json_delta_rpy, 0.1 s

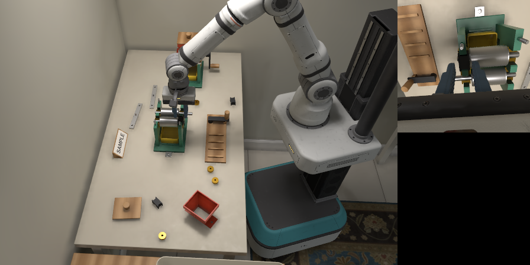R 542 -91 146, -1 0 -100, 95 -32 -1, 27. Base. Camera 711 799 1142, -16 -61 -77, -96 26 -1

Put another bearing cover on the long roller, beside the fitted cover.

{"arm": {"position": {"x": -12.3, "y": -6.0, "z": 4.6}, "grip": 0.34}}
